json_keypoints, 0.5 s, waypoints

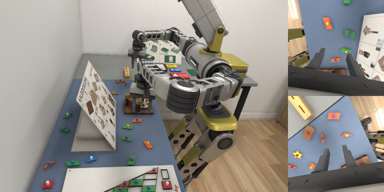R 340 -396 151, 0 0 -100, -94 34 0, 34. L 360 116 152, 0 0 -100, 97 -22 0, 57. Base. Camera 489 899 675, -15 -86 -49, -99 12 9
{"right": {"points": [339.7, -396.4, 271.3, 365.0, -405.8, 151.3, 314.2, -387.1, 151.3]}, "left": {"points": [359.5, 116.4, 272.4, 397.7, 107.7, 152.5, 322.4, 125.1, 152.2]}, "base": [0.0, 0.0, 0.000]}

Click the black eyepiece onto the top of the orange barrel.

{"done": true}
